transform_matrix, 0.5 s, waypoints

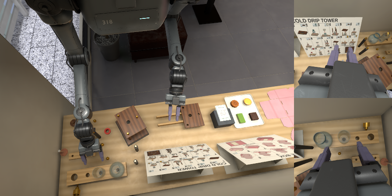R 482 -271 222, 56 -3 -83, 6 -99 8, 77. L 358 167 357, 79 -18 -59, -26 -96 -5, 26. Base. Camera 604 -8 1164, -42 7 -90, 15 99 0
right matrix: 0.826 0.063 0.560 0.482 0.096 -0.995 -0.029 -0.271 0.556 0.078 -0.828 0.222; gripper: 0.077
left matrix: 0.560 -0.261 0.787 0.358 -0.192 -0.964 -0.183 0.167 0.806 -0.048 -0.589 0.357; gripper: 0.026
base: 0.000 0.000 0.000

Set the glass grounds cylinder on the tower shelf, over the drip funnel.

right matrix: 0.867 0.006 0.498 0.539 0.005 -1.000 0.004 -0.277 0.498 -0.001 -0.867 0.172
left matrix: 0.560 -0.261 0.786 0.358 -0.192 -0.964 -0.184 0.167 0.806 -0.048 -0.590 0.357
